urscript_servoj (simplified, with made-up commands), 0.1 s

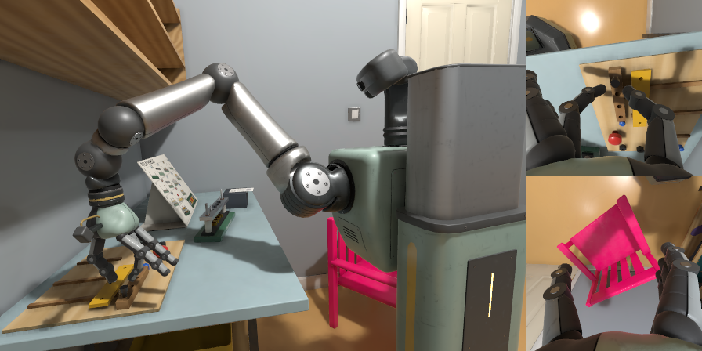R joints -18 141 18 97 -74 46 30, 485 -429 134, 0 0 -100, 0 100 0, 126, tips 0 -75 145, 23 74 147, 0 74 147, -23 74 147. L joints 150 24 72 112 52 45 1, 71 649 75, -2 -4 -100, 33 94 -5, 24, tips 0 22 145, 23 -102 129, 0 -20 147, -23 -101 131. Torso joints 446. Base. Camera -491 492 338, 95 -26 -15, -27 -96 -6
right: servoj([-0.3133, 2.4562, 0.3095, 1.6856, -1.2875, 0.8034, 0.5243])
right: rq_move(0)
right: set_thumb([0.000, -0.075, 0.145])
right: set_index([0.023, 0.074, 0.147])
right: set_middle([0.000, 0.074, 0.147])
right: set_ring([-0.023, 0.074, 0.147])
left: servoj([2.6183, 0.4135, 1.2522, 1.9464, 0.9110, 0.7862, 0.0208])
left: rq_move(207)
left: set_thumb([0.000, 0.022, 0.145])
left: set_index([0.023, -0.102, 0.129])
left: set_middle([0.000, -0.020, 0.147])
left: set_ring([-0.023, -0.101, 0.131])
set_torso([0.446])
set_base([0.000, 0.000, 0.0000])

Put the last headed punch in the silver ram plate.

left: servoj([2.6099, 0.4249, 1.2595, 1.9531, 0.9066, 0.7679, 0.0140])
left: set_ring([-0.023, -0.103, 0.129])
